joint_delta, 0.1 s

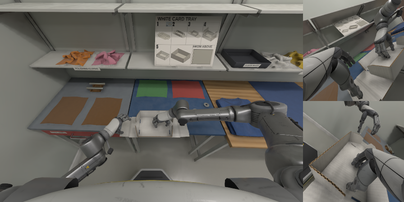R joints 50 49 -86 115 63 -34 -14, 470 -73 18, 1 1 -100, 0 100 1, 60, tips 12 12 134, 25 89 135, 6 89 135, -11 89 132. L joints -15 43 -38 124 -22 -18 52, 440 170 90, 45 -34 -82, -74 37 -56, 82, tips 9 9 133, 25 -90 135, 7 -88 135, -11 -90 131. Torso joints 795. Base. Head 0 50. Camera 128 1 709, 64 0 -77, 0 -100 0

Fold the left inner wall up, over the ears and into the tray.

R498494494487507502492485t501506500i500500500m500499501r500500500 L495541512469521613492494t501490502i500503500m500499500r500503500 T499 B500500500 E500500
